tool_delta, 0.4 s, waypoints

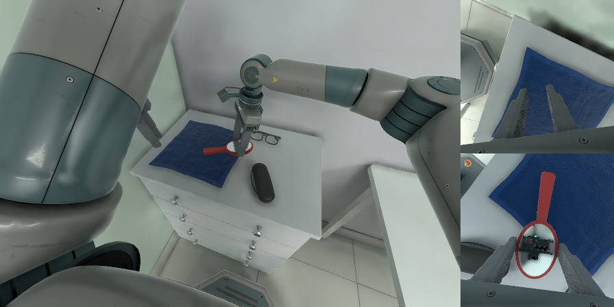R 29 430 441, -15 99 -3, -19 0 98, 73. L -252 394 432, 15 98 9, -20 -6 98, 33. Base. Camera 1352, 0 73 68, 100 0 0

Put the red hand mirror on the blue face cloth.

R565547524492500548493 L511482514502509545500 B500500500
